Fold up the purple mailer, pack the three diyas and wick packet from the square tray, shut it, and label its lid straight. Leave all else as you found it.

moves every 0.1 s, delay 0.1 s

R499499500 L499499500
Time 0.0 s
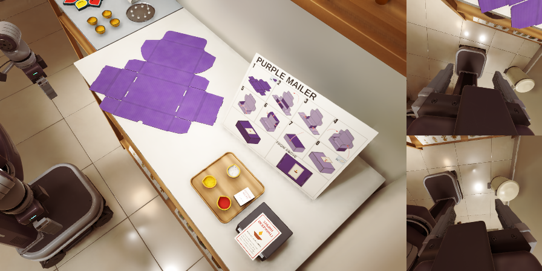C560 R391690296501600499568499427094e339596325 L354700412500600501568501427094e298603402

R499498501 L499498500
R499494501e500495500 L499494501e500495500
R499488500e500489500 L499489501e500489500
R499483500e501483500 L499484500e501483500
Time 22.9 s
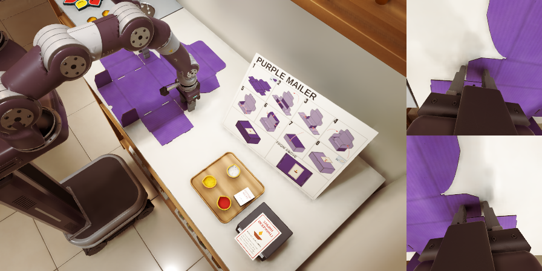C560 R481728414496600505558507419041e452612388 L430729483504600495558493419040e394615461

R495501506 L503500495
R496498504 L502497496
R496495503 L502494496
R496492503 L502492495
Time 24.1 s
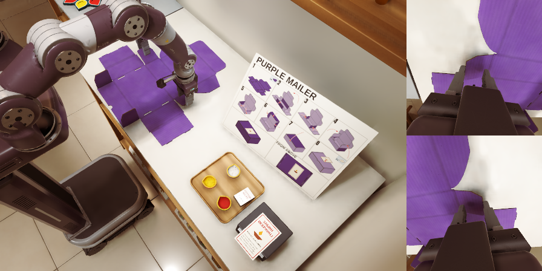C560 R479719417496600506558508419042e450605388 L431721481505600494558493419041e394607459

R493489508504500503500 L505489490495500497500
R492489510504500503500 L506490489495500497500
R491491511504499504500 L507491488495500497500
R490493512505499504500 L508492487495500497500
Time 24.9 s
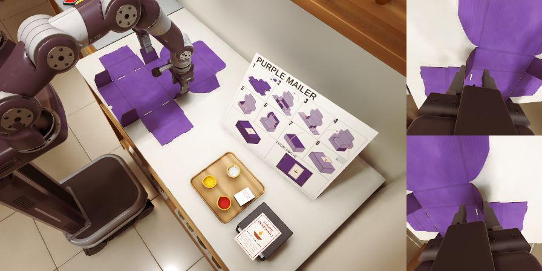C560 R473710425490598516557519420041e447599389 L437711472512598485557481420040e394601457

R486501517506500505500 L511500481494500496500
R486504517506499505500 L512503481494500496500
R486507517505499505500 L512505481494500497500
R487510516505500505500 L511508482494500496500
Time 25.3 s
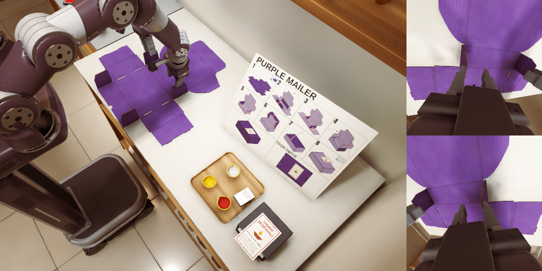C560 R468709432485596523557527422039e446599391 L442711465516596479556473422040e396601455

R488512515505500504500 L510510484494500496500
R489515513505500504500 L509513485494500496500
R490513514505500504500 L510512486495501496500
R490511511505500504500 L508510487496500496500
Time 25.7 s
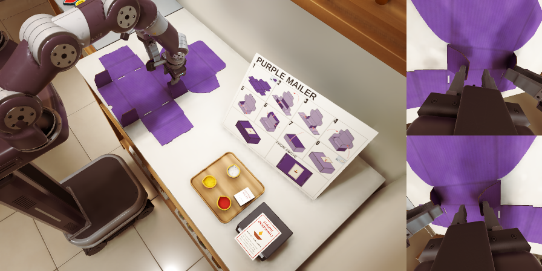C560 R464714439479594529555535424040e445605393 L447716460520594471554465424040e397606454

R490511509505500503500 L506512488496500496500
R493514506504500502500 L504514492496500497500
R497515503503500502500 L501516496497500498500
R500515499 L499515500
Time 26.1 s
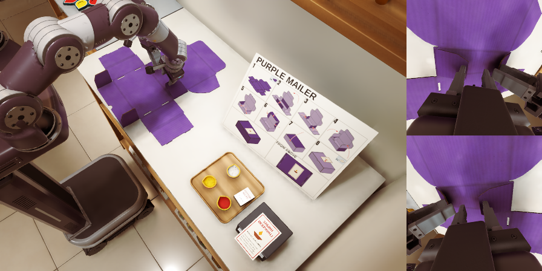C560 R461720441476591533554541426040e446611394 L449722456524591466553459426040e398613454

R501513497 L498513501499500499500
R500508497 L498508501
R500506499 L498504501
R501505501500499500500 L499504502500498500500
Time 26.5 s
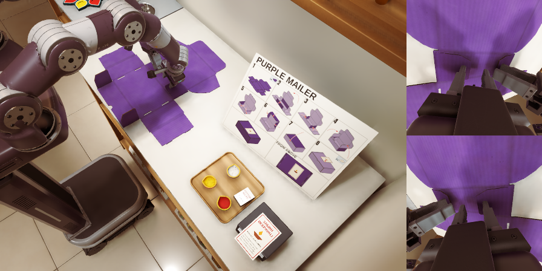C560 R461723441476591534553542427039e446615394 L448725456525590465552457426039e398617455

R502505503500497500500 L500504504500497500500
R504505506500496500500 L500504505500496501500
R504502505499497500500 L499501506501496501500
R505485500497498498500 L495484508503498503500
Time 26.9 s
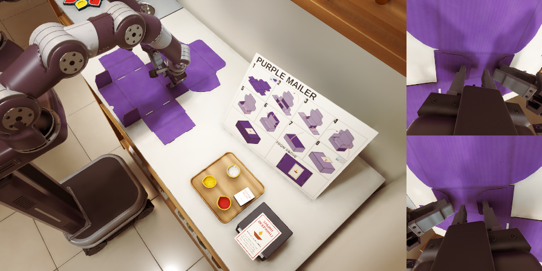C560 R463723442474591532556542429039e447617394 L449725458526591467556458429039e398617455

R506467491495500495504 L489466510506500505504
R506458478494500493500 L480457512508501506500
R505460465492500493507 L468461513509500506507
R506468457491500494500 L460469517509500507500
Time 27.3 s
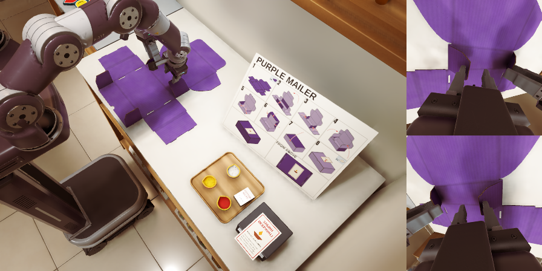C560 R466709435481595525559531426040e445599391 L441711463520595476558469425042e394599454

R507477454491500494513 L456478520508500507511
R509489451492500495500 L454490522507500507500
R509499450493500495505 L453499522506500506505
R508507448493500496500 L453507521506500506500
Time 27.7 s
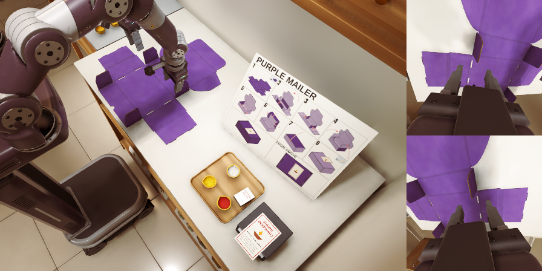C560 R470704415489598515561519423058e446589383 L423705472512598486561481423058e387589457

R507510448493499496505 L453511521506500505505
R508512449494499496500 L452513521506500505500
R507515451494500496500 L454515521506500505500
R505524458496500496500 L460525517
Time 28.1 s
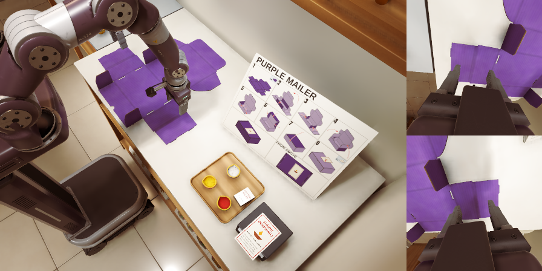C560 R474709394494600507562509422063e451589375 L404711480506600493561491421063e380589464

R502531468 L470531512503500502500
R501523481498500499500 L482523506
R500508492 L493508502
hold
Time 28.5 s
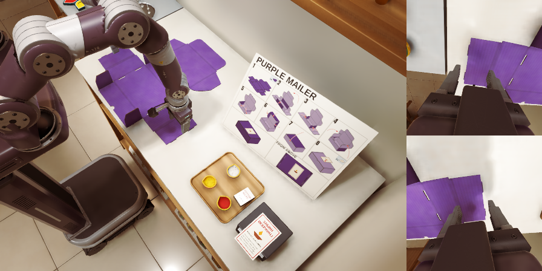C560 R475719386496600505562506422063e455596372 L396720483504600495561494421063e378596468

hold
hold
hold
hold
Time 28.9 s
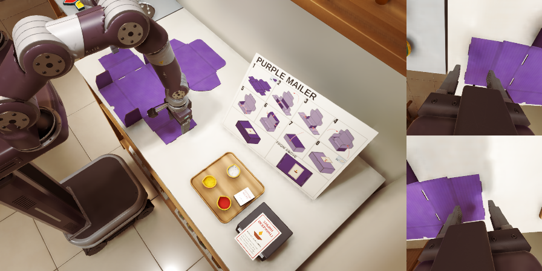C560 R474718385496600505562506422063e455596372 L395720483504600496561494421063e378596468

R499499499
hold
hold
hold
R497512499 L501512497
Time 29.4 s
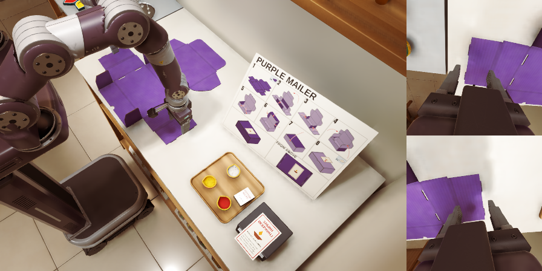C560 R474718385496600505562506422063e455596372 L395720483504600496561494421063e378596468

R496523498501501500500 L502523495
R496522499 L503522496
R497514500 L502513497500501500500
R497507501 L500507497
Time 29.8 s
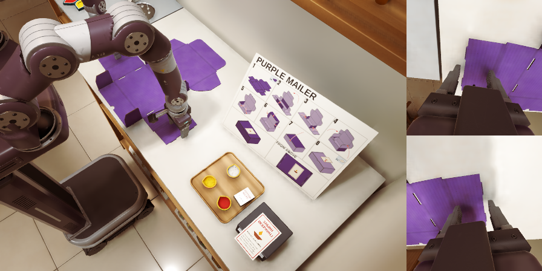C560 R473727385496600505561507421063e456603373 L397728482503600495561494421063e380603469

R497504501 L500504497
R497502503 L502502497
R496501504 L503501495
R495500505 L504501494
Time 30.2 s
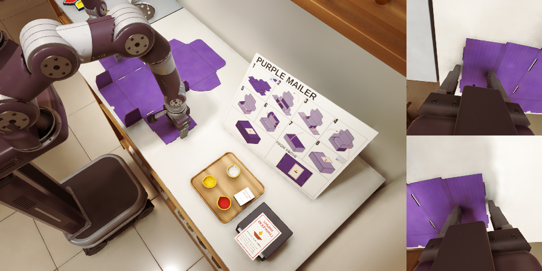C560 R472728386497600505561506421063e456604374 L397729481503600496561495421064e381604468

R495500505 L505500494
R497497504 L504498496
R497494503 L502494496
R496492503 L501491495
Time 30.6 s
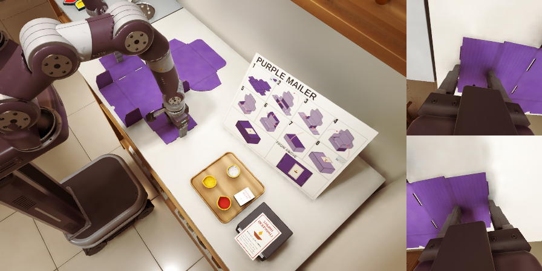C560 R472727387497600505561505421065e455603375 L398728480503600497561496421065e382603467

R496491503 L501491495
R496491503 L502492495
R496492503 L503492495
R496492504 L503492495
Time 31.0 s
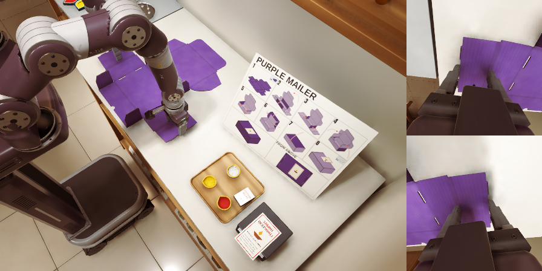C560 R471724387497600504561505421065e454600375 L398725480503600497561496421065e382600466

R496491504 L503491494
R495490505 L503490494
R495490506 L504490493
R494489507 L505489492
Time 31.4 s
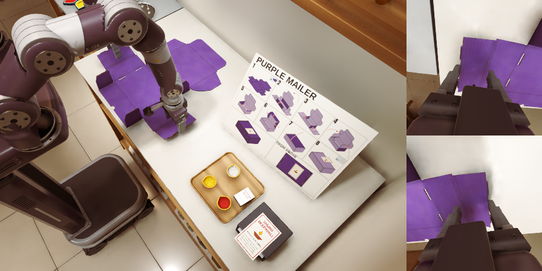C560 R471719388497600504561505421065e453596375 L399721479503600497561496421065e382596465

R493489508501500501500 L505489491
R492490509 L506490489
R491491510 L507491488
R490492511 L508492487
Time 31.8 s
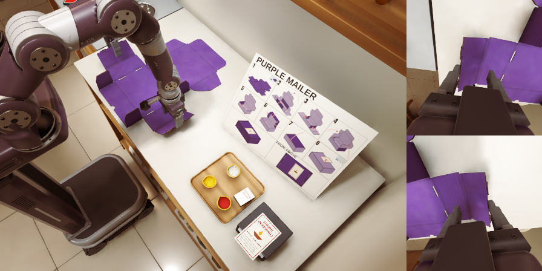C560 R468715391498600504561504421064e450592377 L401716476503600497561496421064e383592462

R489493512 L509494486
R488494514 L511494483497500499500
R486495516502500503500 L512495482
R485497518 L513497480497500498500
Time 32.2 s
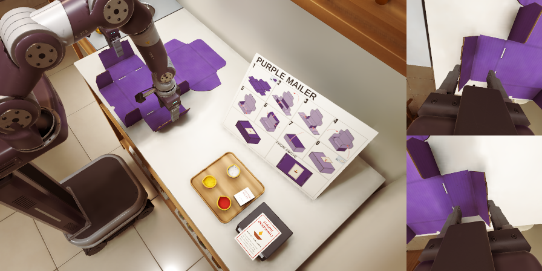C560 R464711397498600504561505421064e446588380 L405712471503600497561496421064e385589457

R485499518 L513500480
R485502517 L513502480
R485504517 L513505481
R485507517 L512507481
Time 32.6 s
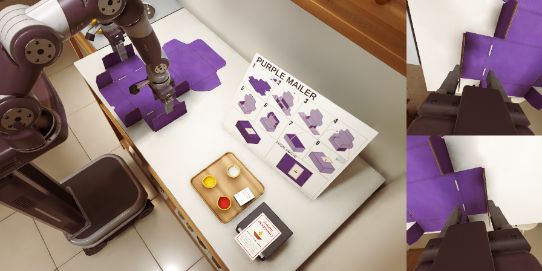C560 R459710404497600505561506421063e442588385 L411712463504600496561495421063e389588452

R486509516 L512509482
R487511515 L511512483
R488513513 L510513485
R490515510 L508515487
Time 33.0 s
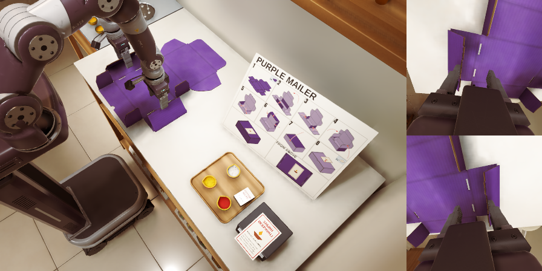C560 R454714411496600505561507421063e439592390 L416716457504600495561494421063e393592448

R492517508 L506516490
R495517506 L504516494
R496516503 L502516497
R498513501 L501514498
